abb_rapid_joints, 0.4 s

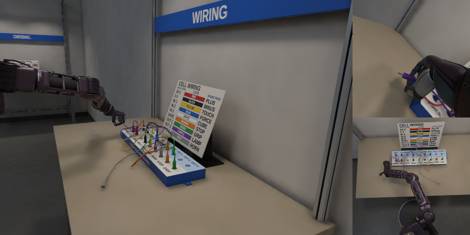R joints 79 24 -109 61 35 -53 95, 690 -183 58, 21 -7 -97, 88 -41 22, 1, tips 15 28 90, 15 47 91, 6 38 53, -8 34 48, -18 34 43. Torso joints 692. Base. Camera -501 -1035 481, 89 38 -25, 40 -92 3
MoveAbsJ [79.4,24.2,-109.0,61.0,35.0,-52.7,95.1], vmax, fine, tool0;
g_MoveTo 1.5;
Set_thumb [14.8,28.4,89.9];
Set_index [15.5,47.3,91.2];
Set_middle [5.6,37.7,53.0];
Set_ring [-8.1,34.2,48.0];
Set_little [-18.0,33.8,43.5];
Set_torso [692.4];
Set_base [0.0,0.0,0.0];

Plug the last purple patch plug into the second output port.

MoveAbsJ [89.3,28.9,-113.0,77.6,33.8,-59.2,87.9], vmax, fine, tool0;
g_MoveTo 0.0;
Set_thumb [17.4,46.1,79.4];
Set_index [19.7,30.3,79.2];
Set_middle [5.4,37.2,53.2];
Set_ring [-8.1,34.4,47.8];
Set_little [-17.5,33.3,43.9];
Set_torso [697.2];
Set_base [0.0,-0.1,0.0];
